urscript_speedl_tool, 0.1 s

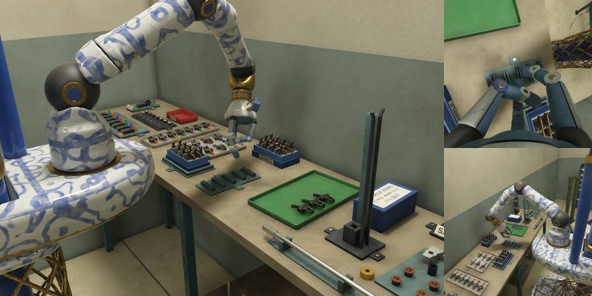R 32 446 1091, -8 85 -53, -99 -4 10, 24, tips 0 29 102, 14 8 147, -13 8 146. Base. Camera 539, -1 37 93, 100 4 0

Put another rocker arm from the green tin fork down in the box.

speedl(in_tool([0.084, -0.126, 0.081, 0.54, -0.01, 0.87]), a=5)
rq_move(212)
set_thumb([0.000, 0.000, 0.000])
set_index([0.000, 0.000, 0.000])
set_middle([0.000, 0.000, 0.000])
set_base([0.000, 0.000, 0.00])
